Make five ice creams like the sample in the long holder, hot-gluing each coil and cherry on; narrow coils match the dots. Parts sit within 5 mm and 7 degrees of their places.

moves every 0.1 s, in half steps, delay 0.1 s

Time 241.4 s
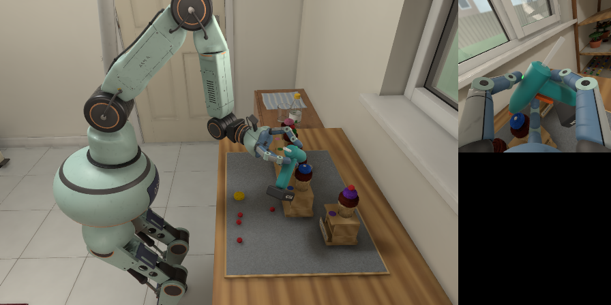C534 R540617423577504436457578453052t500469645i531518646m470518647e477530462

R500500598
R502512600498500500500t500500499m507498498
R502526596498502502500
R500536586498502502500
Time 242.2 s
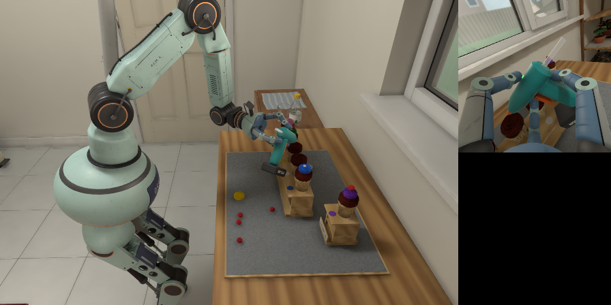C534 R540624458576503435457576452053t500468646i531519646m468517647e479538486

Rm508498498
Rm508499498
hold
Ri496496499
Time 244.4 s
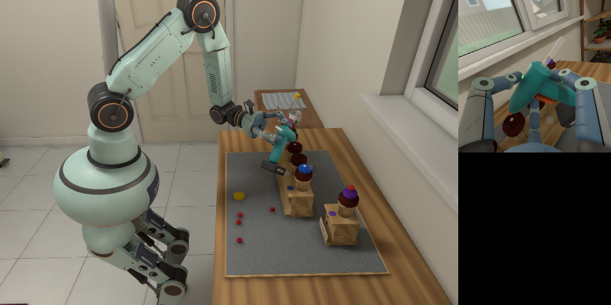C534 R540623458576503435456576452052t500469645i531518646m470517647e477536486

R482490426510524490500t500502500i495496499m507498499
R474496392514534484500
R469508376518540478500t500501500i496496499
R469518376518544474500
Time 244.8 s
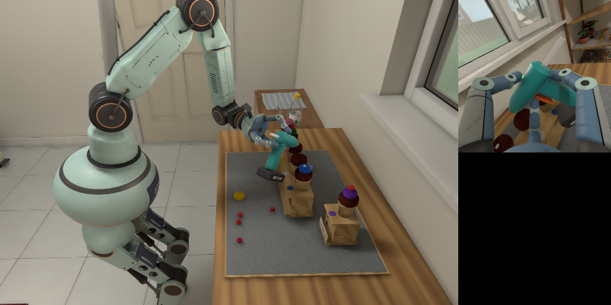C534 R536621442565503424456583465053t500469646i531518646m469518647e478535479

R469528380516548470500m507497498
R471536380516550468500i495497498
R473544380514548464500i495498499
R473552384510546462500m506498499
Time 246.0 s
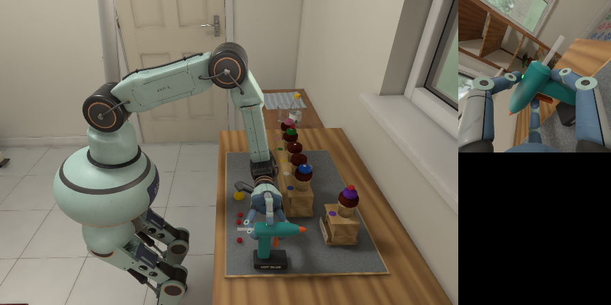C534 R522651386497505400499600505053t500468646i532518647m469517647e498565452

Rt500497500i502502500m498503500
Rt500495500i504503500m496504500
Rt500491501i506505500m494504500
Rm495502500
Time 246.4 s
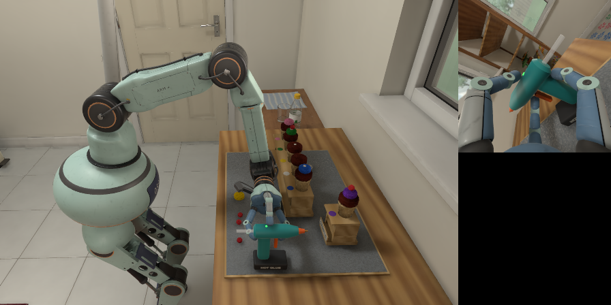C534 R522651386498505400499600505060t500465646i535520647m467520647e498565452

Ri501501500
Rt500498500
R498502500i498499500
R498504502t500499500
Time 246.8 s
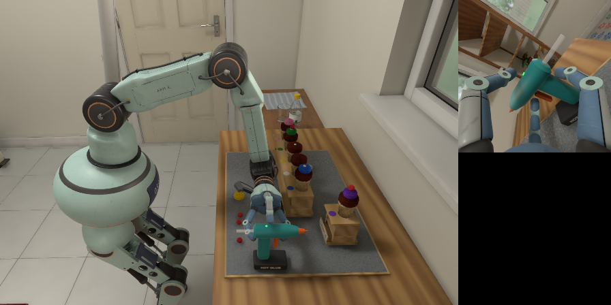C534 R522651387498505400499600505071t500458647i539522647m463522647e498565452

R498504512
R498500526502502500500
R492494550510506504500
R482486568522512508500
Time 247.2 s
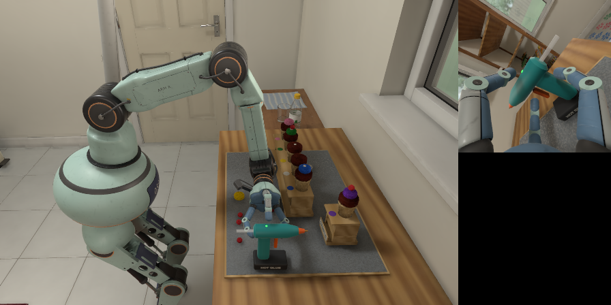C534 R521652391497507400499600507071t500457647i538522647m463522647e498565454

R472476570540522512500
R466470562556528512500t500506500i495497500m505497500
R466468554566528506500t500512500i490494500m511494500
R466468548568528498500t500512500i489494500m511494500
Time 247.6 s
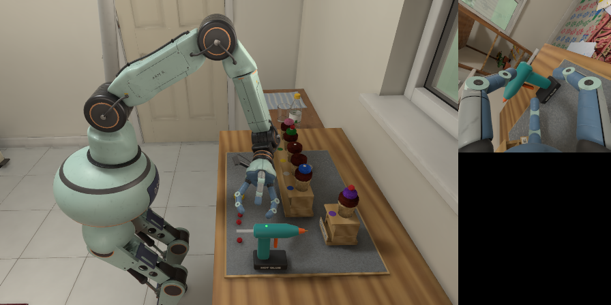C534 R514648405480538410494592539065t500460647i535521647m465521647e491549461

R468468540568526490500t500512500i489494500m511493500
R468474528568524486500t500511500i489494500m510494500
R474494506566526480500t500504499i496497498m505497498
R480520482564530476500t500504500i496497500m504497500
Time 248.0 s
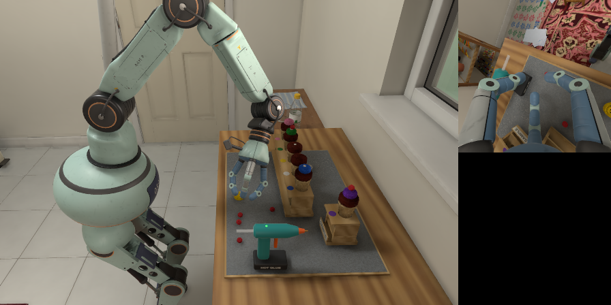C534 R507643414471578444511561579034t500476647i522513647m478513647e474528456

R490544468558530470500t500503499i497498499m504498499
R496562464552530466500t500505498i494497498m506497498
R494578464542528464500t500501500i499499500m501499500
R494584464532526464500t500503500i496498499m504498499
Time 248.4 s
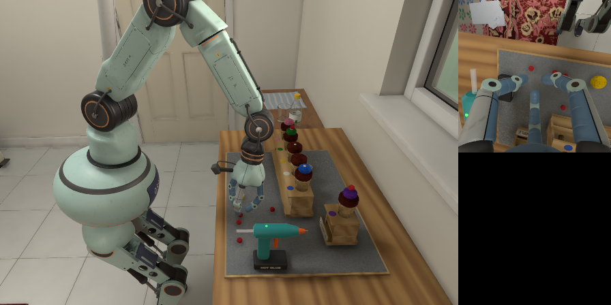C534 R505655409484598487539518590024t500480645i518510645m483510645e468524442

R494568472518520474500t500499501i500500501m500500501
R494544482506512486500i501501501m498501501
R496522494502506494500t500498501
hold
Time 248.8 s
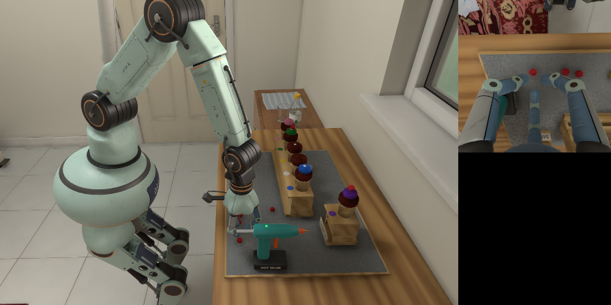C534 R504668403499600500552501586025t500479646i518510646m483510646e470530430

hold
hold
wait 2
R500508500
R500520498
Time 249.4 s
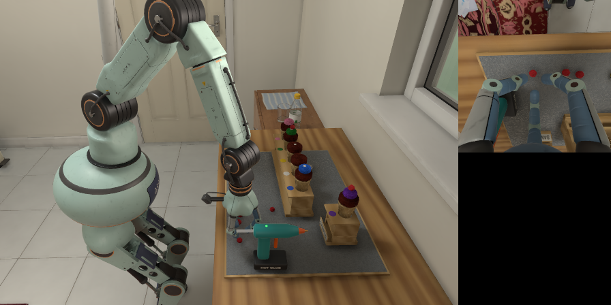C534 R504668403500600500552500585027t500479647i518511646m481511647e470530430

R500532496
R500540496
R500532498500500498500
R500520500t500505500i496498500m504498500
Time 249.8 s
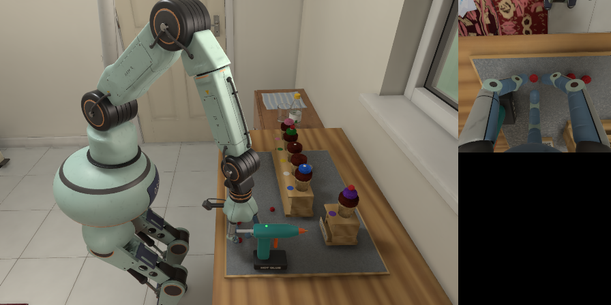C534 R504675403499600500552500585027t500479647i518511646m481511647e474535427

hold
R500502500t500506500i496497500m504497500
Rt500506500i496497500m504497500
Rt500505500i496497500m504497500
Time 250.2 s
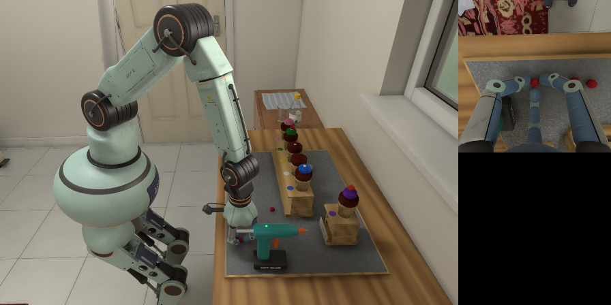C534 R504677403500600500552500585018t500484647i515509647m485509647e475537426

Rt500500499i500499500m502499500
Rt500504497i495497497m505498497
Rt500507496i491495495m509495495
R500498500t500510496i488494494m511494494
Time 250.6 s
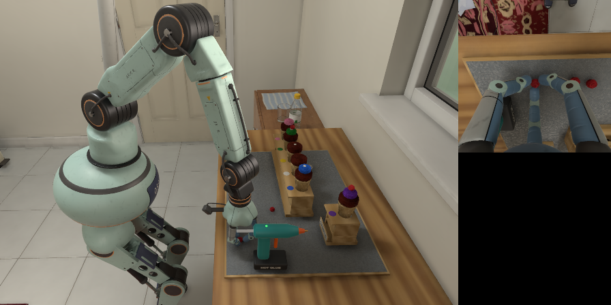C534 R504677403500600500552500585015t500485647i514508647m487508647e475537427

R502486502i489494494
R508468506
R528438518500500498500m509493494
R550410532500498496500
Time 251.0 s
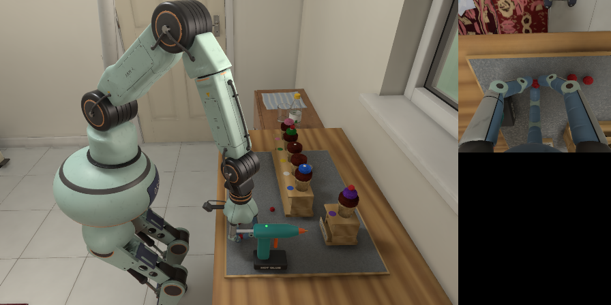C534 R505674403500600500552500585012t500487646i513508646m488508646e473534428

R568402544502498496500
R580406552504500498500
R586412554504500502500
R588416556502500504500
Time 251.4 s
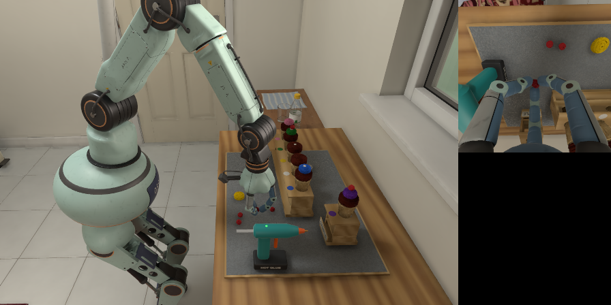C534 R519653413503600501551498586011t500487646i513507646m488507646e467525438

R592420558
R594424562500502502500
R596434562
R594448560498500500500
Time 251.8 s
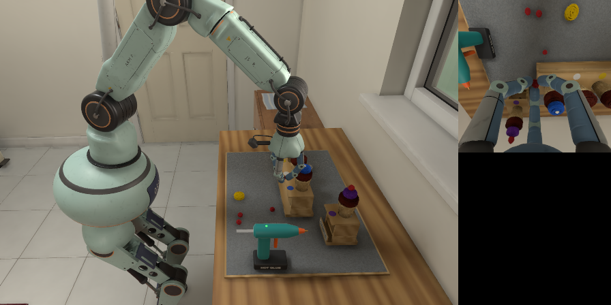C534 R539635426501600501552499585011t500488646i513507646m488507646e469525446

R568474546
R540496528500498500500
R518504510t500506497i491496496m507494496
R506502502t500505498i493497497m505495497
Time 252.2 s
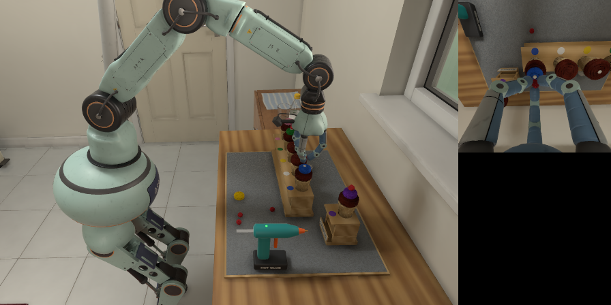C534 R554628436500600500552500585011t500488646i513507646m488507646e476530450

hold
hold
Rm506496497
hold
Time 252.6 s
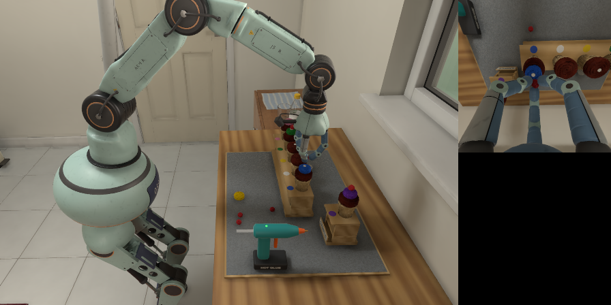C534 R555628437500600500552500586012t500487647i512507646m487507646e477531450

hold
R498506500
R498512500
R498520498
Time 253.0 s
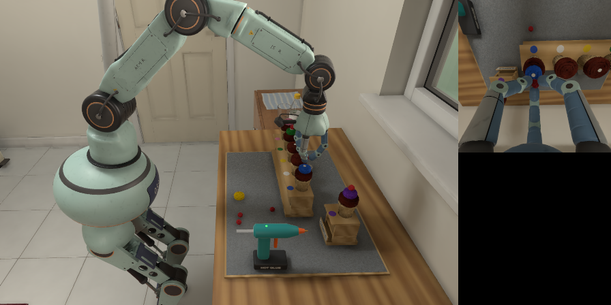C534 R554629436500600500552500586012t500487647i513507646m487507646e477531450

R498524498t500504498i495497498m505497498
R498520500t500501499i498499499m502499499
R500512500t500499500i501501500m499500500
R500504500t500497500i503502500m497501500
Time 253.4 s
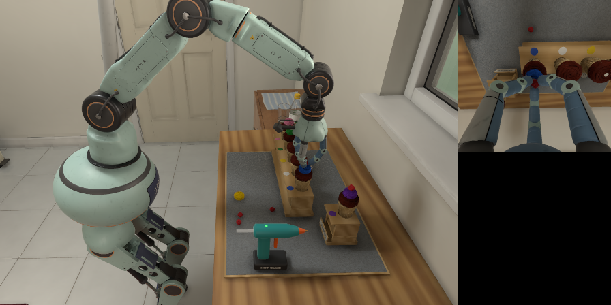C534 R554633436500600500552500586013t500487647i513507646m487507646e478532449

R500500500t500495500i504503500m496502500
Rt500492500i506503500m494504500
Rt500494500i503502500m497502500
Rt500497500
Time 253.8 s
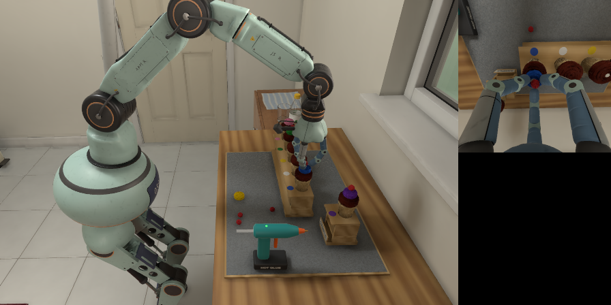C534 R554633436500600500552500586023t500481647i517510646m483509646e478532449

hold
R500498500
R500488500
R496474502t500494500i506503500m494504500
R474460508498500496500t500491500i509505500m491505500
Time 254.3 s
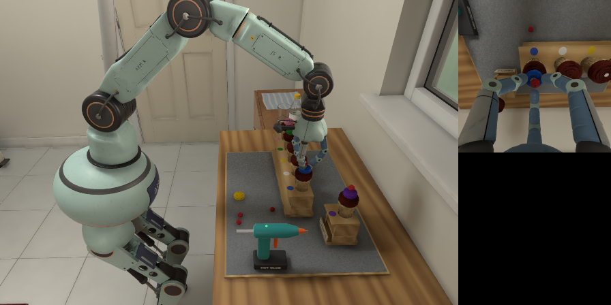C534 R554632436500600500552500586027t500478647i518511646m481510646e477532450

R450458516498500492500
R420494526
R400540534
R398570534500502500500
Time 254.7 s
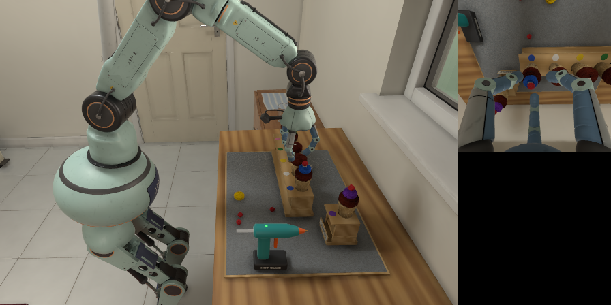C534 R543627440504600499552498586046t500469647i527516646m473515646e467522452

R402582532
R404592530
R410596528
R418602526502500504500
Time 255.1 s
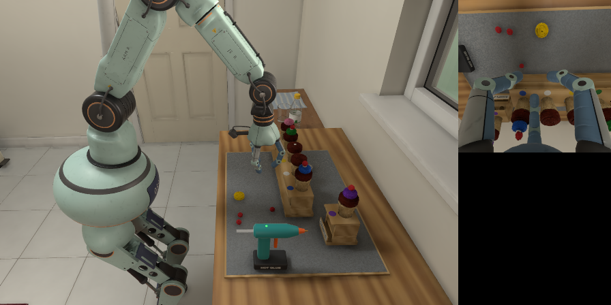C534 R522644447505600499552498585047t500469647i527516646m473515646e461518455

R430598524502498506500
R452576516500498506500
R476546508500500506500
R490524504
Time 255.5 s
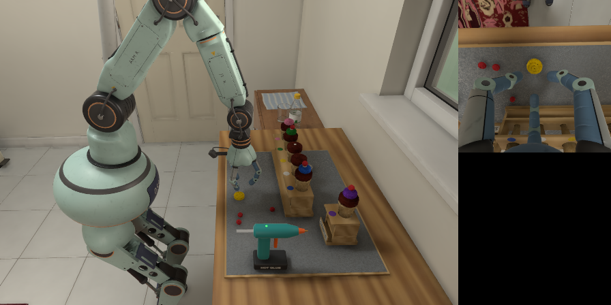C534 R507665451502600500552499586047t500469647i527516646m473515646e469523455

hold
hold
hold
hold
R500508498
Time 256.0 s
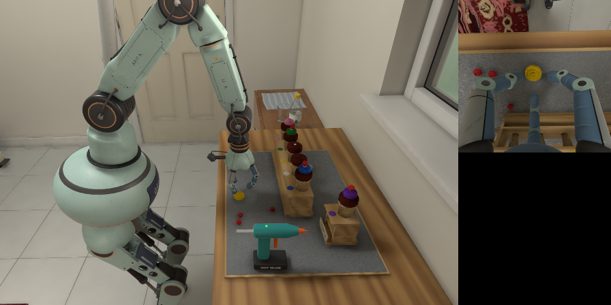C534 R505668452500600500552500586047t500469647i527516646m473515646e472525455

R500518496
R500532496
R500540498
R500532500
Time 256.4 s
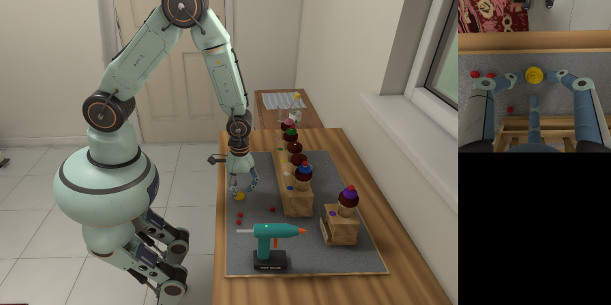C534 R505672451500600500552500586047t500469647i527516646m473515646e475528455

R500518500t500505500i496498500m504498500
R500508500
Rt500505500i496498500m504498500
Rt500505500i496498500m504498500
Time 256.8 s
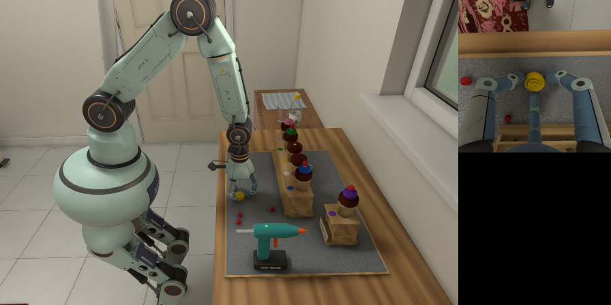C534 R505677451500600500552500586041t500473647i525515646m475514646e478532455

Rt500505500i496498500m504498500
Rt500505500i496497500m504498500
Rt500502499i498499499m502499499
Rt500505497i494496497m506497497
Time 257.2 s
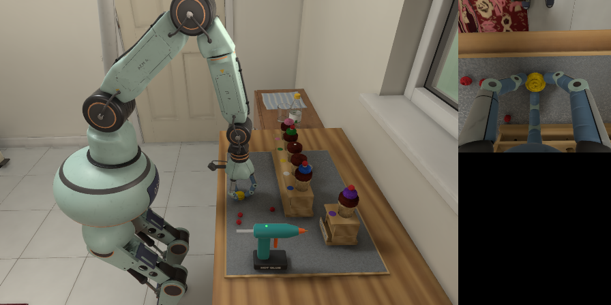C534 R505677451500600500552500586033t500477647i522513647m478513647e478532455

Rt500508496i490494495m510494495
Rt500507497i491494496m509495496
R500498500t500504499i494496498m506496498
R502488500
R508470502500500498500
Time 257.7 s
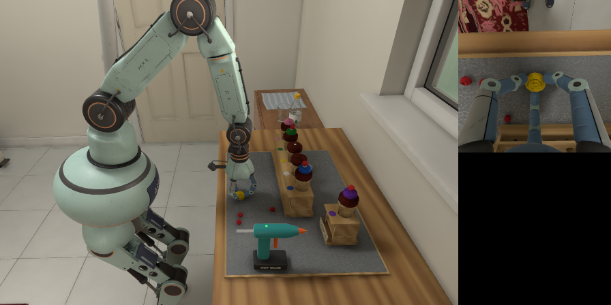C534 R505676451500600500552500586032t500478646i521512646m479512646e478532455

R526442512500500496500t500505498i494497498
R546418522500500496500
R562410530502500496500
R576414534
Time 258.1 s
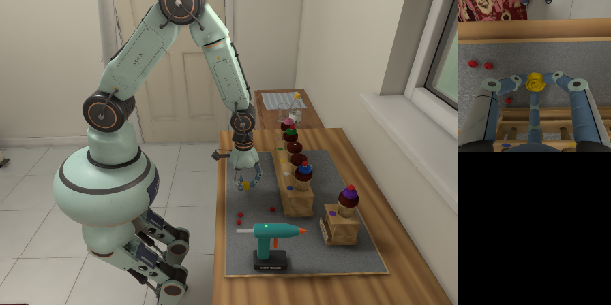C534 R511664454502600500552499586032t500477646i521512646m479512646e471524457

R584418538502498502500
R588420540
R588428540500500504500
R592432542
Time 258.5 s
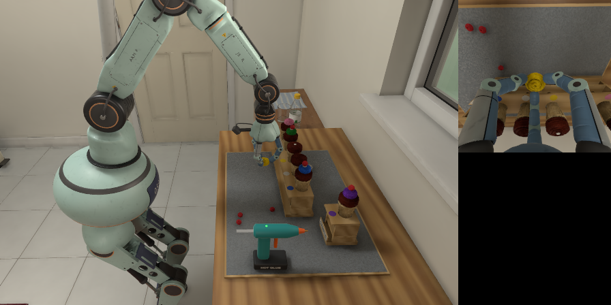C534 R529645462502600501551498586032t500477646i521513646m479512646e467521460

R596442544
R592456542498502500500
R568480530
R538500518500500500500
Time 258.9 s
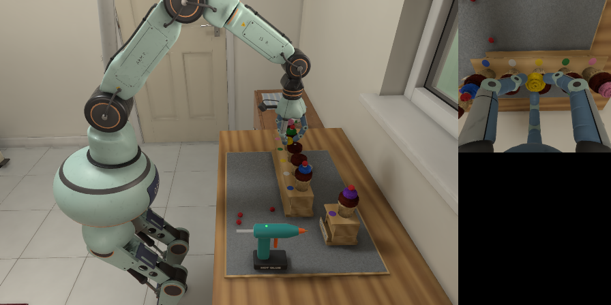C534 R549632472500600500552500585032t500477646i521513646m479512646e474527464

R516504508
R506502502
hold
hold
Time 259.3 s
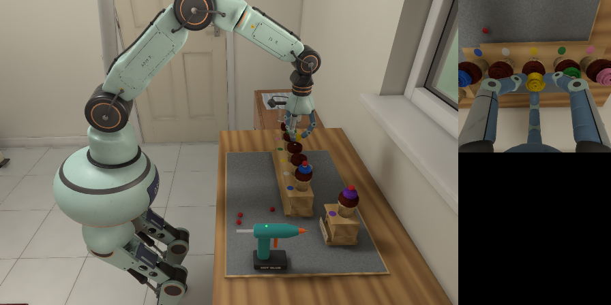C534 R554632474500600500552500585032t500477646i521513646m479512646e477531465

hold
R500506498
R500514496
R500522496
R502526498
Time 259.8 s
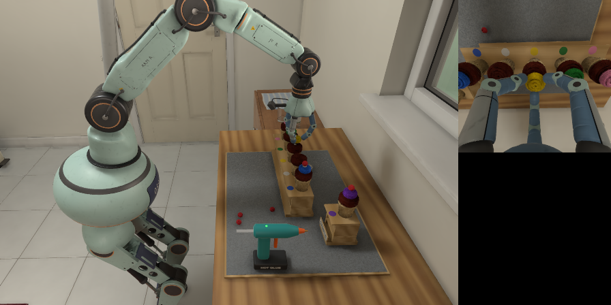C534 R554634474500600500552500585032t500477646i521513646m479512646e478531465

R502520500
R500512500t500504499i496497498m504497498
Rt500501500i499499500m502499500
Rt500499500i501501500m499500500
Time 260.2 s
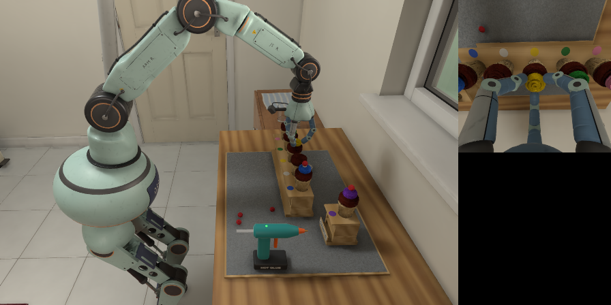C534 R554637474500600500552500585032t500477646i521513646m478512646e479533465

R500506500t500497500i503502500m497502500
Rt500495500i504503500m496503500
Rt500492500i506503500m495503500
Rt500494500i503501500m497502500
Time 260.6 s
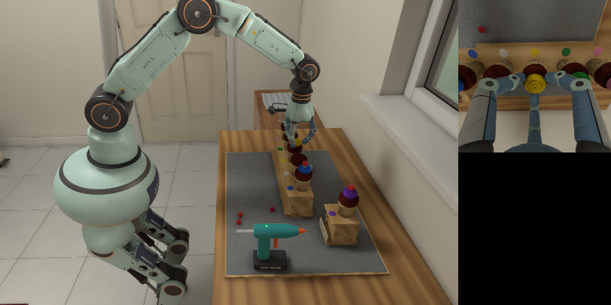C534 R554638474500600500552500585041t500473647i525515646m475514646e479533465

R500496500t500497500
R500488500
R496476496498500500500t500494500i506503500m494503500
R480458478490498502500t500490500i509505500m491505500
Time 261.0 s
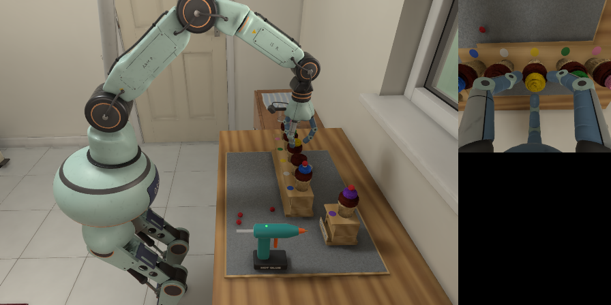C534 R554636474500600500552500585047t500468647i527516646m473516646e479533465

R460446458478498506500
R446456434464496512500
R438476412452496516500
R438496404442494520500
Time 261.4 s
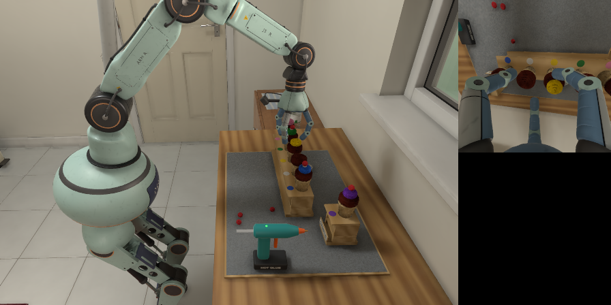C534 R545627461495598480549520585066t500459647i536520646m464520646e472526465

R442508402434492522500
R448518404432490524500
R452526404432486526500
R458532406432482526500
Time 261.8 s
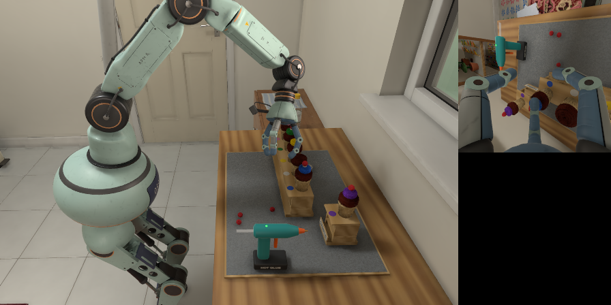C534 R532628439483576437538564567067t500458647i536521646m464521646e474528467

R460538410432480526500
R464546408436476526500
R468554402440474526500
R474566402448474524500
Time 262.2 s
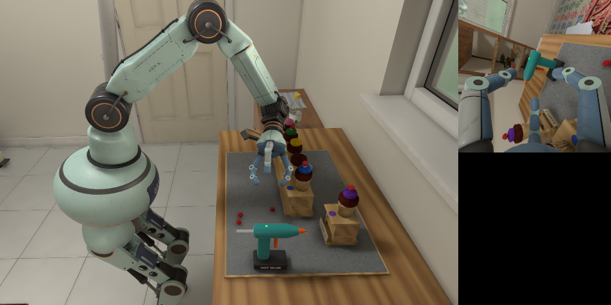C534 R524636417486534407515594532067t500458647i536521646m464521646e485540468

R484572412458476518500
R494560436472484512500
R500542466486490506500
R500522486494494502500
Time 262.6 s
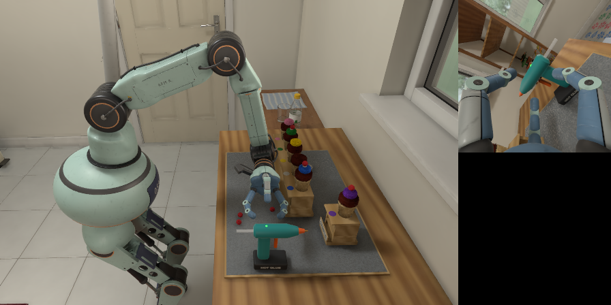C534 R522648400496507400501600507067t500458647i536521646m464521646e497560462

R500508496
hold
hold
hold
R500502488
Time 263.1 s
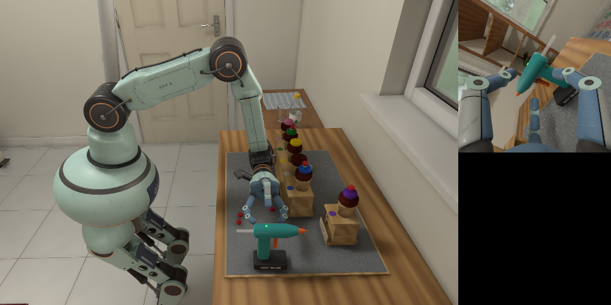C534 R522650399498506400500600506067t500458647i536521646m464521646e498564461

R498506472500502500500
R496510450
R496510438500502500500
R498506450
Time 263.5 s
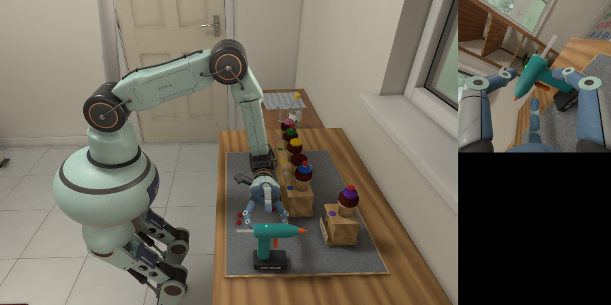C534 R522651393497505400500600505067t500458647i536521646m464521646e498565457

R498504470t500505500i496498500m504498500
R498502488
R498500496t500505500m504498500
Rt500505500i496498500m504498500
